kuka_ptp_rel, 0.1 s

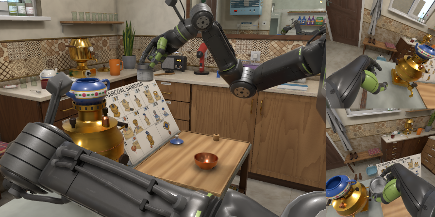R joints 57 25 -27 108 25 -101 87, 595 -170 1156, 42 48 -77, 74 -68 -2, 36, tips 15 12 124, 15 81 125, 6 45 63, -10 43 56, -22 42 51. L joints 44 56 -35 79 105 -48 20, 593 296 1034, 7 -81 -58, -100 -9 0, 24, tips 15 -20 124, 15 -74 125, 7 -44 74, -10 -40 66, -22 -39 59. Torso joints 461. Base. Camera 250 688 1279, 31 -91 -28, -95 -32 0

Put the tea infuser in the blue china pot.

R: PTP_REL {A1 2.85, A2 -2.82, A3 -1.32, A4 -4.08, A5 -0.67, A6 0.69, A7 -0.44}
R: GRIP(20.6)
L: GRIP(24.3)
